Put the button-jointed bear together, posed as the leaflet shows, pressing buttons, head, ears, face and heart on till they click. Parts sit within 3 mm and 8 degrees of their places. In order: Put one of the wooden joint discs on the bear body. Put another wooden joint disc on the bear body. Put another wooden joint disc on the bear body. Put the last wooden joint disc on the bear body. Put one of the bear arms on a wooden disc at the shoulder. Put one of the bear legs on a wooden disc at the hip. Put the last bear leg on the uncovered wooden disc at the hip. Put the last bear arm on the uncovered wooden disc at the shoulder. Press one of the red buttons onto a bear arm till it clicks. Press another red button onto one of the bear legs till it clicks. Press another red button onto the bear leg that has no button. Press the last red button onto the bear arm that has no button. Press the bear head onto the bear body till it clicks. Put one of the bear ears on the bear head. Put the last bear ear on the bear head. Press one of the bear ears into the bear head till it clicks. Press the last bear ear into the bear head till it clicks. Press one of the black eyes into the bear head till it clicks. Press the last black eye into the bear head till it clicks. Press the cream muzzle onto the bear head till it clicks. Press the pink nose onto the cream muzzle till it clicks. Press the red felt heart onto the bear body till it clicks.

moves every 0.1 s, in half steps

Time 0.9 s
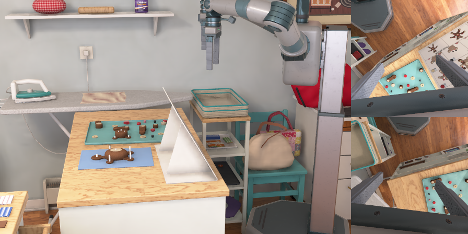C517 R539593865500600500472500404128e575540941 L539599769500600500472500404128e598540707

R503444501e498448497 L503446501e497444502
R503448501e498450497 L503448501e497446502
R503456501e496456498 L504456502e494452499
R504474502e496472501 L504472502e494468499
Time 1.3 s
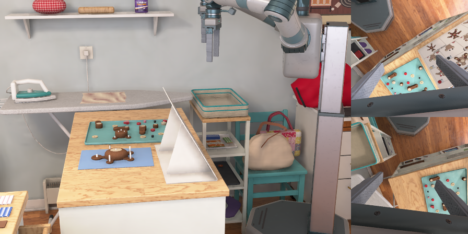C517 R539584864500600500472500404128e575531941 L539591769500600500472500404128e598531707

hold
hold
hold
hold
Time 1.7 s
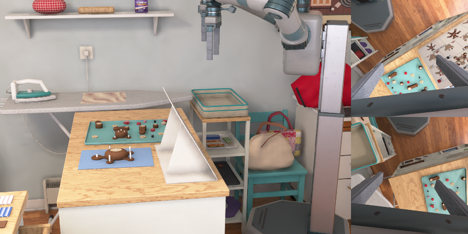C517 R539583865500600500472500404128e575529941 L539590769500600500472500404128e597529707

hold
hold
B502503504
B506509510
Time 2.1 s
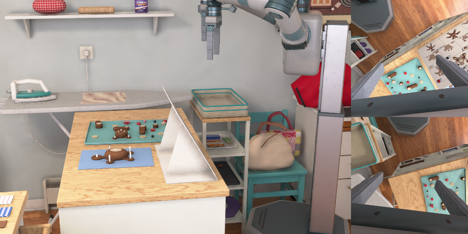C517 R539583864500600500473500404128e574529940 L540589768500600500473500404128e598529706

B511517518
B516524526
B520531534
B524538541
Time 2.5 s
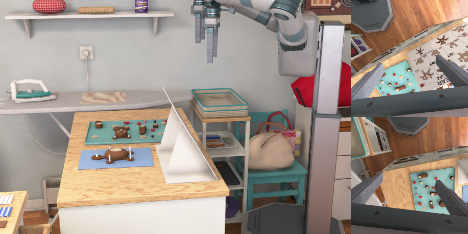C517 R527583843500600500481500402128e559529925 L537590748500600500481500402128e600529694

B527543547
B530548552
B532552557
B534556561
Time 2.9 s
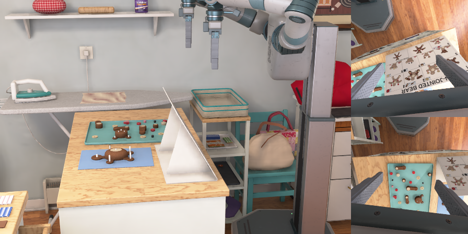C517 R512583803500600500497500400128e531529891 L537589711500600500497500400128e607529668

B535559564
B536560565
B537561566
B537560566
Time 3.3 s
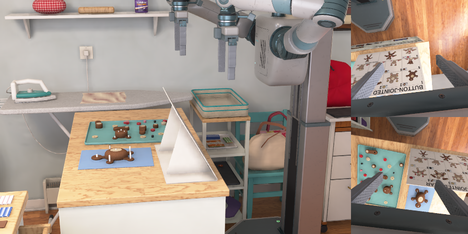C517 R503583752501600500517500401128e505529842 L545590666500600500517500401128e623529639

B536559564
B534556561
B532553558
B530549554
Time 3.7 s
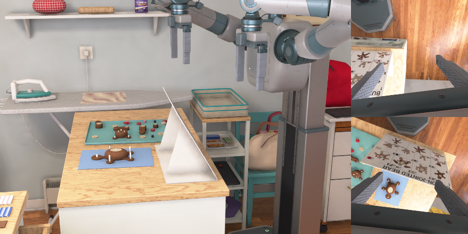C517 R504583704501600500534500406128e489529793 L560590627500600501534501406128e642529614

B528545548
B524539542
B520532536
B517525529
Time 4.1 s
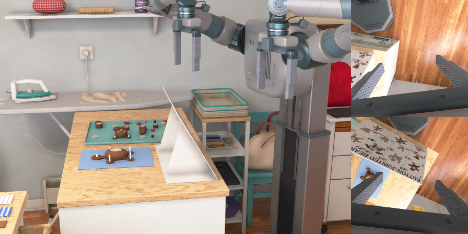C517 R509583672500600501545500411128e483529756 L575590602500600501546501411128e658529599

B513519521
B508511512
B503504505
hold
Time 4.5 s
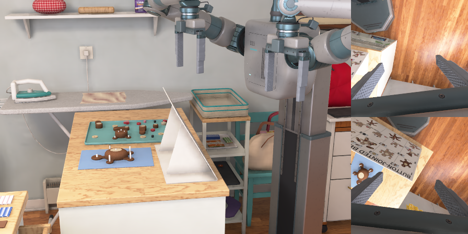C517 R511583664500600501548500412128e482529744 L579590597500600501548501412128e664529594

hold
hold
hold
hold
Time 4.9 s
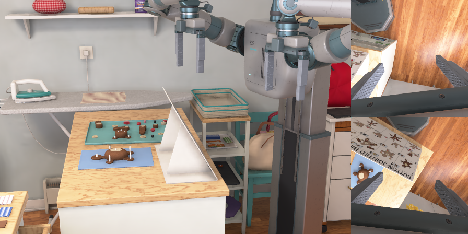C517 R511583665500600500548500412128e482529744 L579590597500600500548500412128e664529594

hold
hold
hold
hold
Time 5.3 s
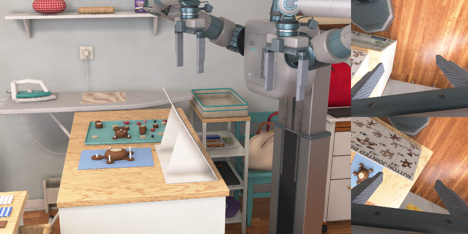C517 R511583665500600500548500412128e482529744 L579589597500600500548500412128e664529594

hold
hold
R495498521500504500460
R484498544500508500460
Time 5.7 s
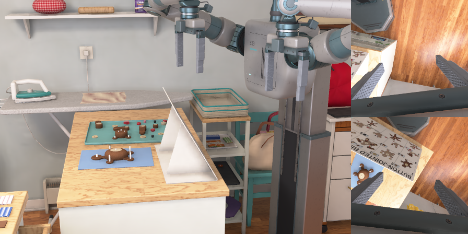C517 R510583666500600500547500412110e482529744 L579590597500600500548500412128e664529594

R469498576500516500460
R458500603500522500460
R451500620500526500460
R449502628500528500483e460504623
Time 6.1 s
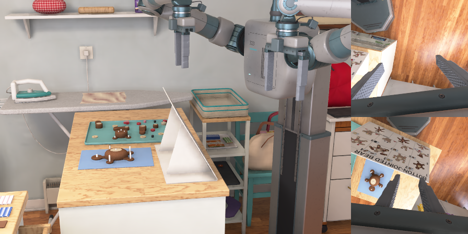C517 R503583682500600500536500407040e475529759 L579589597500600500548500412128e664529594

R448504631500528500500e466506629
R448506631500528500500e473508632
R448510631502528499500e478516633
R450510633502526499500e486518633
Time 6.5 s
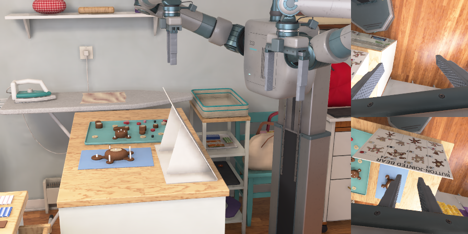C517 R494585704500600499520499402040e470531782 L579590597500600500548500412128e664529594

R448514634502526499500
R450516633502526499500
R448522631502528499500
R450526630500528500500e511538630
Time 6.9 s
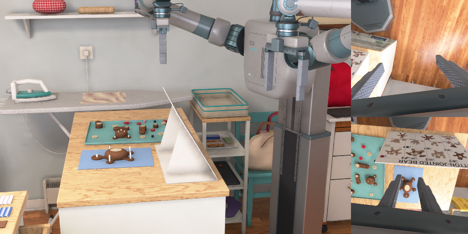C517 R485588725501600499504499400040e469536805 L579589597500600500548500412128e664529594

R449532628501528502500e518538630
R451538627501528502500e523544627
R452546626502528499500e527552619
R455554622502528499500e532556616
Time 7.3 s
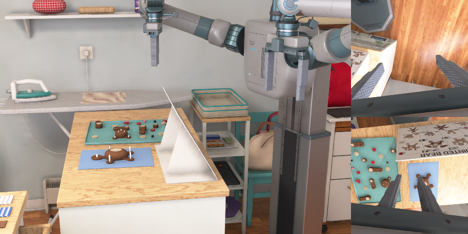C517 R476595747500600499488499401040e473543828 L579589597500600500548500412128e664529594

R454562618502526499500e536562611
R458570613501526502500e540562603
R459582604501526502500e543562596
R464592597501528502500e545560588
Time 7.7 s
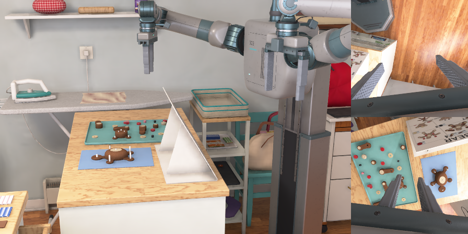C517 R469608765500600499473499404040e479554846 L579589597500600500548500412128e664529594

R466602586501528502500e541558571
R468612574501528502500e537552559
R474620561500526500500
R480626549500526500500
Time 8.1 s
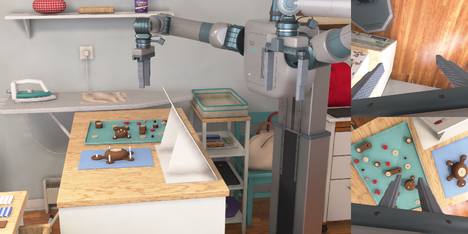C517 R463627777501600500457500410040e486563858 L579589597500600500548500412128e664529594

R484630537500526500500
R488634525501528502500
R492636513501528502500
R494636506499528503500
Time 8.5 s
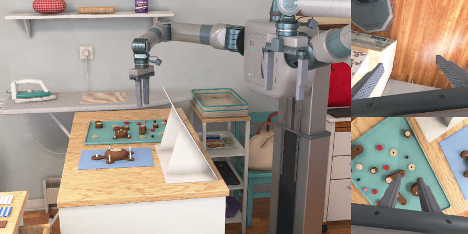C517 R461650781501600500443501418040e488571861 L579589597500600500548500412128e664529594

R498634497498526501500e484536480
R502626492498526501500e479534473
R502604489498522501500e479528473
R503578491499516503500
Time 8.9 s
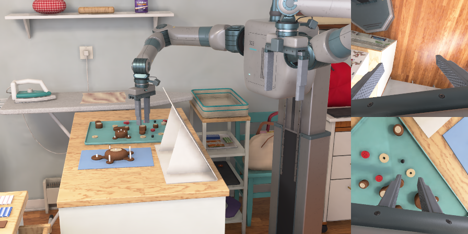C517 R461671780501600500432501427040e485577857 L578589597500600500548500412128e664529594

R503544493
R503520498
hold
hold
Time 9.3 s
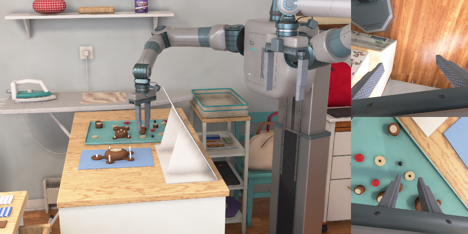C517 R461675779500600500430500428040e484579856 L579589597500600500548500412128e664529594

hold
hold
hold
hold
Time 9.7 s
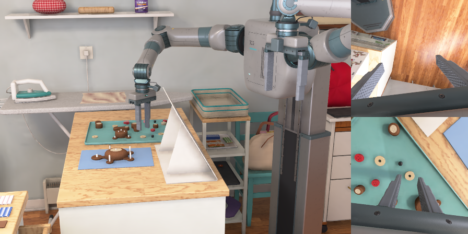C517 R461675779500600500430500428040e484579856 L578589597500600500548500412128e664529594

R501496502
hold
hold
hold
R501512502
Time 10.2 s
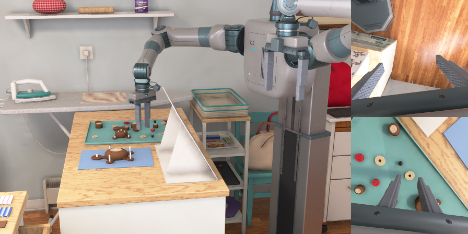C517 R461674779500600500430500428040e484579856 L579589597500600500548500412128e664529594

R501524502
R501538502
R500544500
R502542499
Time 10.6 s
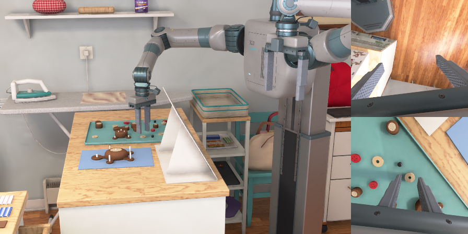C517 R461680779500600500430500428040e484581855 L579589597500600500548500412128e664529594

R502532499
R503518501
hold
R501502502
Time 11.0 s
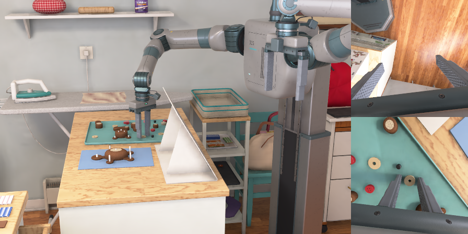C517 R461684779500600500430500428040e483582854 L578589597500600500548500412128e664529594

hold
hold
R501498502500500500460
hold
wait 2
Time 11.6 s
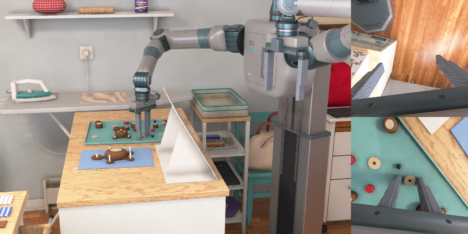C517 R461684779500600500430500428037e483582854 L579589597500600500548500412128e664529594

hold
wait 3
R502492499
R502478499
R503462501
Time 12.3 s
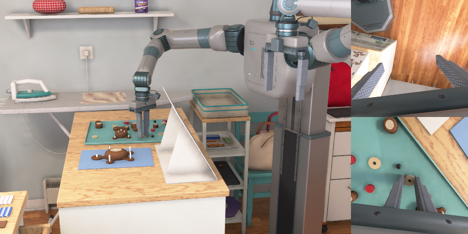C517 R461683779500600500430500428026e483582854 L578589597500600500548500412128e664529594

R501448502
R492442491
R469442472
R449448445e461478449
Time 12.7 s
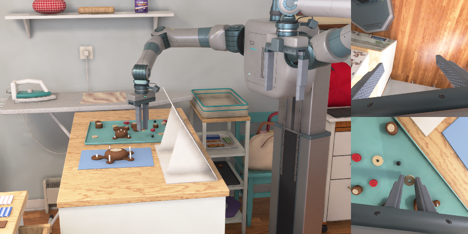C517 R459674778500600500430500428026e483579855 L579589597500600500548500412128e664529594

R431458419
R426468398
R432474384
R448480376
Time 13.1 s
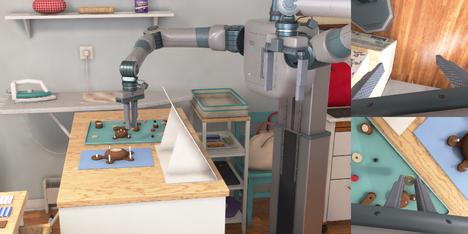C517 R447669762501600500430501428026e473577839 L578589597500600500548500412128e663529594

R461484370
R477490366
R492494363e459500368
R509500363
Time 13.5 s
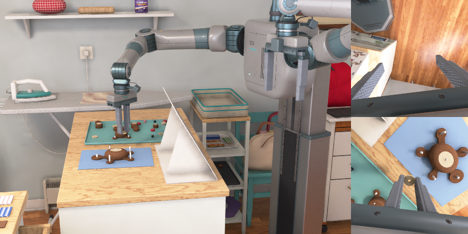C517 R442667740500600501430501428026e465578818 L579589597500600500548500412128e664529594

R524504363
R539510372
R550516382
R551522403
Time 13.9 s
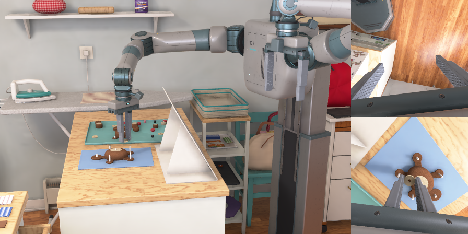C517 R447669717500600501430501428026e462579798 L579590597500600500548500412128e664529594

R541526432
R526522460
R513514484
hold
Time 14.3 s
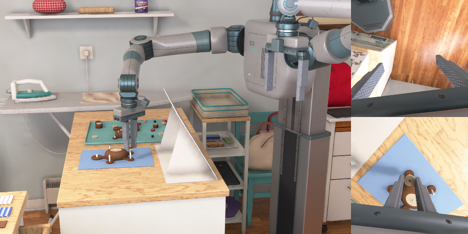C517 R453672708500600500430500428026e462582789 L579590597500600500548500412128e664529594

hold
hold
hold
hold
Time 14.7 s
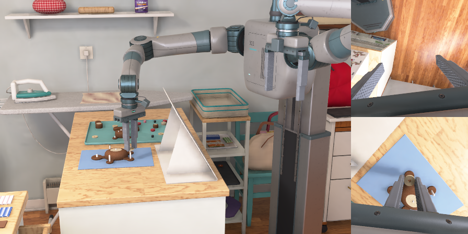C517 R453673708500600500430500428026e462583789 L579590597500600500548500412128e664529594

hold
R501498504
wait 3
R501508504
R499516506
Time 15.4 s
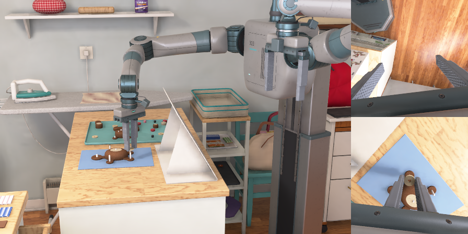C517 R453673708500600500430500428026e462583790 L579590597500600500548500412128e664529594

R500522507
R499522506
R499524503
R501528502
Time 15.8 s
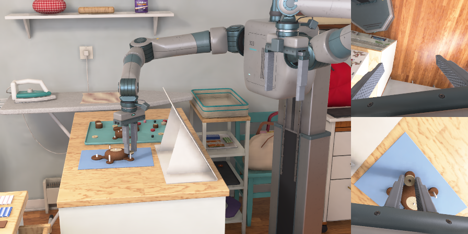C517 R452677708500600500430500428026e462585790 L579589597500600500548500412128e664529594

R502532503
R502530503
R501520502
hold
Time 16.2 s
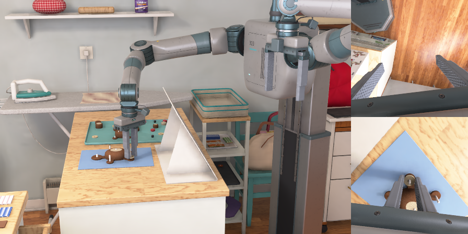C517 R453682708500600500430500428026e462588789 L579590597500600500548500412128e664529594

hold
hold
R501498504500500500514
hold
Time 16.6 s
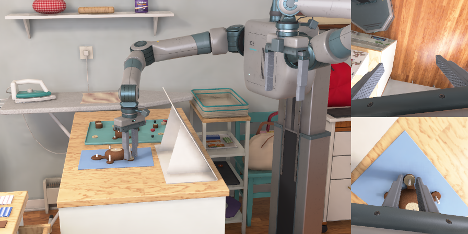C517 R453683708500600500430500428041e462588789 L579590597500600500548500412128e664529594

hold
R501498502
R501496502
R501486502
R501472502e497478499
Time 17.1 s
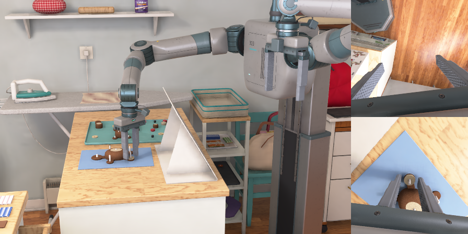C517 R453682708500600500430500428040e462588789 L579590597500600500548500412128e664529594

R501456502e497472502
R497446507e496466505
R481446525
R459450550
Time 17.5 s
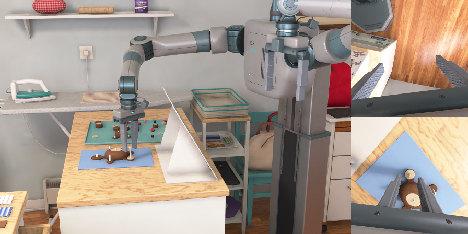C517 R451673710500600500430500428040e462583790 L579590597500600500548500412128e664529594

R440460579
R427468600
R427474617
R432480625
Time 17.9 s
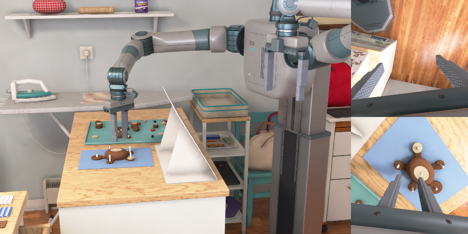C517 R439668726500600500430500428040e462579803 L579589597500600500548500412128e664529594

R443484630
R455488634
R473490639e529490604
R494492641e537486612
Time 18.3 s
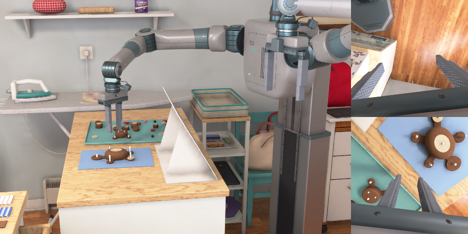C517 R432666749500600500430500428040e466578821 L579589597500600500548500412128e664529594

R522496640
R544500634
R570502622
R590506608
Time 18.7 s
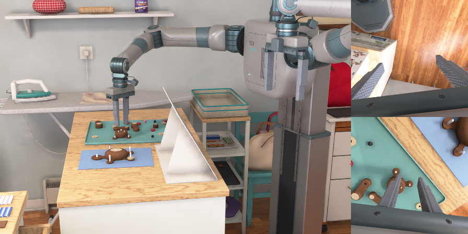C517 R439666771499600500430499428040e475576842 L579589597500600500548500412128e664529594

R607508592
R619512579
R626514565
R631518554e559500569
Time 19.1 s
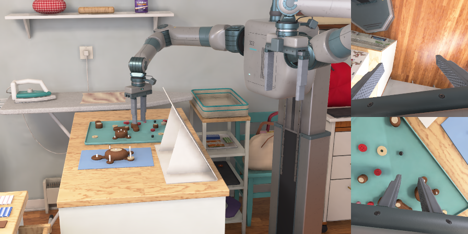C517 R459669784499600500430499428040e487577859 L579589597500600500548500412128e664529594

R632520542499502498500
R625524532
R599526522
R569526514
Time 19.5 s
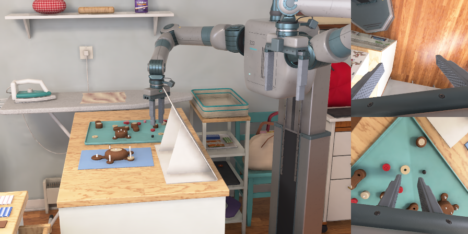C517 R478673789499600500430499429040e495578868 L579589597500600500548500412128e663529594

R538518506
hold
hold
hold
hold
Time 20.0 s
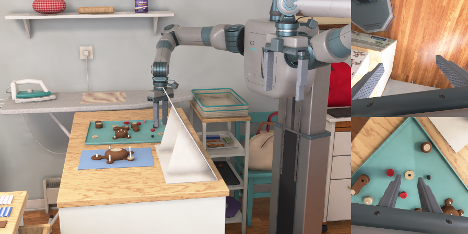C517 R481675790500600500430500429040e496579869 L578589597500600500548500412128e663529594

hold
hold
R502498499
hold
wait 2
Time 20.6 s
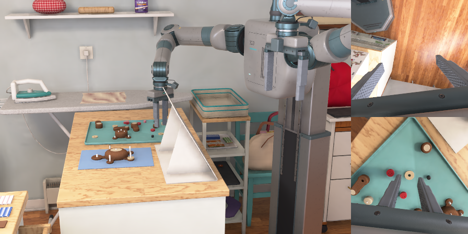C517 R481675789500600500430500429040e496579869 L578589597500600500548500412128e663529594

R503512501
R503526501500498500500
R503540501
R501544502
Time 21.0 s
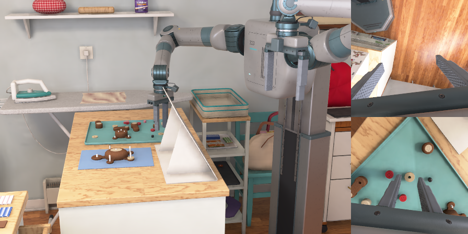C517 R481679789500600500430500428040e495580868 L579589597500600500548500412128e663529594

R503540501
R503532501
R503518501
R501508502
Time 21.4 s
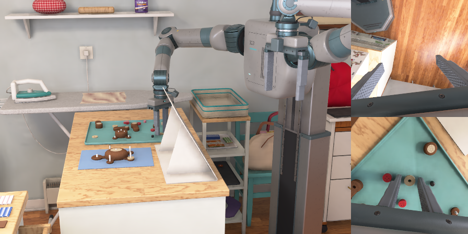C517 R482684789500600500430500428040e494582866 L578589597500600500548500412128e663529594

hold
hold
R500500500500500500460
hold
hold
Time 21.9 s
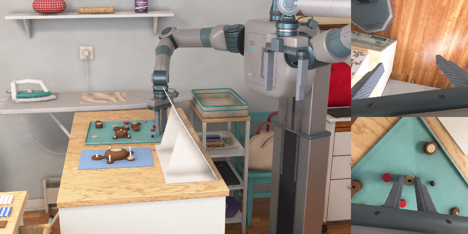C517 R481685789500600500430500428027e493582866 L579589597500600500548500412128e663529594

R503498501
R503494501
R503478501
R496458501
R474446501
